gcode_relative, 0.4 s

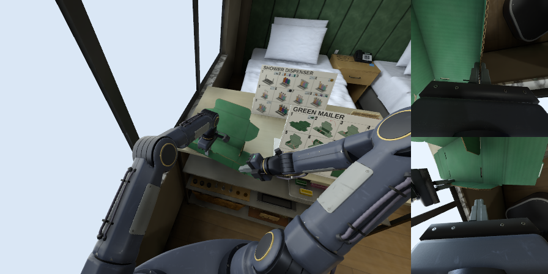R 415 -261 81, 48 48 -74, -50 -54 -68, 0. L 569 -141 39, -1 1 -100, -73 69 1, 3. Base. Head -12 47. Camera 50 -18 727, 67 -14 -73, -21 -98 0

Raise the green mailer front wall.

T1 G91 G1 X-5.0 Y0.9 Z-11.9 A2.1 B-0.5 C0.3 S0.0
T2 G91 G1 X0.2 Y0.1 Z-0.1 A0.0 B0.0 C0.0 S0.0
